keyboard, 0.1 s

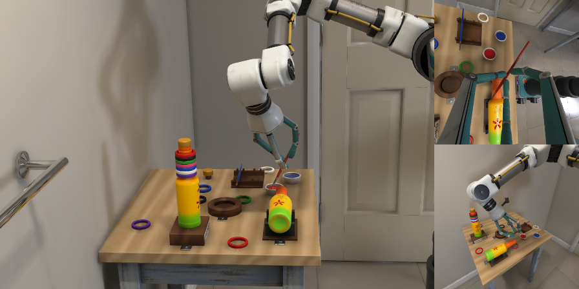R 146 501 1439, 33 81 48, 83 0 -56, 15, tips 0 -6 199, 16 8 199, -16 8 199. Camera 636, -1 30 95, 100 5 0

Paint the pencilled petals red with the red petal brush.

> d5 f5 w14 e7 x15
